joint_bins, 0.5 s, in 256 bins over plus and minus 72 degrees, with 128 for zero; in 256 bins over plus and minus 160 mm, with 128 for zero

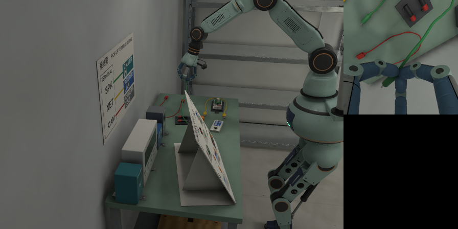R joints 8 36 85 12 38 -46, 619 -63 188, 26 8 -96, 84 48 27, 2, tips 0 -12 133, 3 3 133, -9 5 132. Torso joints 297. Base. Camera 416 1571 797, 14 -89 -44, -99 -17 1

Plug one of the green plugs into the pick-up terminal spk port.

129 103 148 147 112 85 0 128 128 128 128 128 128 128 128 128 128 128 128 128
